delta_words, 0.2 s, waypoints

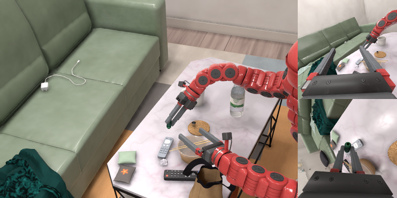R 2 1278 1410, -63 72 -31, 67 70 25, 19. L 75 1081 1122, -56 7 83, 81 24 53, 80. Camera 1835, -4 63 78, 100 7 0

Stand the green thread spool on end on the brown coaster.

R right 124 down 11 away 44 tipaway 47 ccw 21 tipleft 12 close 3 L right 0 tipaway 0
